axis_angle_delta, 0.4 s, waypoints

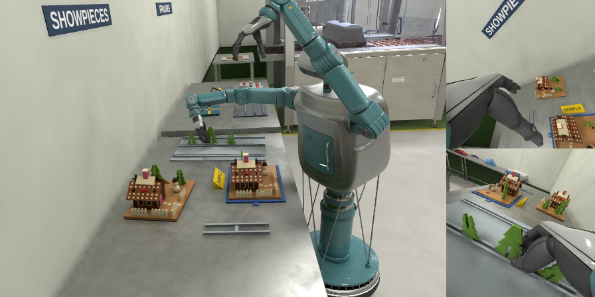R 501 -456 49, -32 20 -93, 54 84 0, 14, tips 15 32 124, 22 61 125, 4 62 126. L 496 9 525, 6 0 -100, -100 0 -6, 96, tips 15 12 123, 21 -106 124, 4 -106 125. Base. Camera 1139 1128 711, -38 -84 -39, -90 44 -6

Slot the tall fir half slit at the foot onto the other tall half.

right position: -0.3 0.2 -0.8; rotation: 0.77 -0.62 -0.15 0.1; gripper: 1.2; thumb: 0.0 0.2 0.0; index: 0.0 -0.3 0.0; middle: 0.0 -0.3 0.0
left position: 0.0 0.0 0.0
base: 0.0 0.0 0.0
